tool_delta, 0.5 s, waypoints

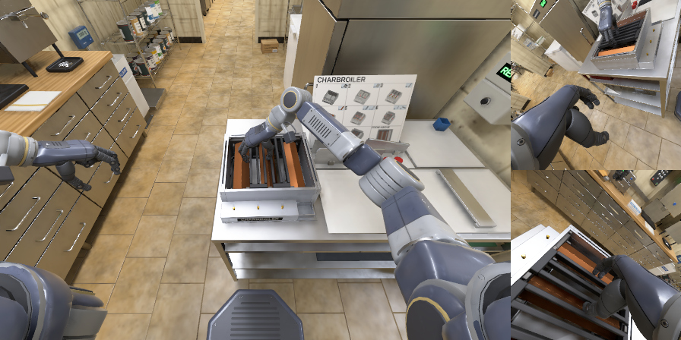R 8 510 452, 4 100 0, -100 4 -3, 59, tips 15 10 124, 24 84 125, 6 84 126, -10 41 63, -22 39 57. L -402 410 293, 1 100 -1, -65 0 -76, 56, tips 15 -11 125, 24 -82 125, 6 -82 125, -10 -40 66, -21 -39 60. Base. Head 0 52. Camera 647, 0 79 61, 100 0 0

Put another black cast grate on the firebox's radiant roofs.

R500499494500500500501t499499500i500500500m500500500r500499503l501500502 L500500500500500500499t500500500i500501500m500500500r500500500l500500500 B500500500
